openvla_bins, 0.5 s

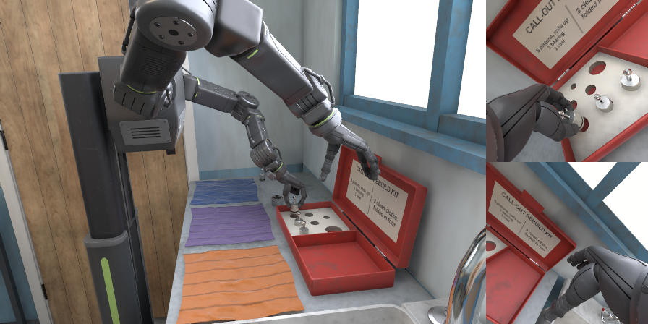R 217 27 677, 5 96 29, 99 -7 8, 81, tips 13 -10 103, 18 89 104, 3 90 105, -11 90 102, -24 88 86. L 171 141 1072, 4 96 29, -99 7 -8, 19, tips 13 -23 104, 20 -55 105, 5 -55 105, -9 -36 47, -18 -35 43. Base. Camera 514, -5 -96 -28

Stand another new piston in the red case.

128 128 128 128 128 128 255 128 128 128 128 128 128 128 128 128 128 128 128 128 128 128 128 132 129 128 128 128 14 128 128 128 128 128 128 128 128 128 128 128 128 128 128 128 128 128 128
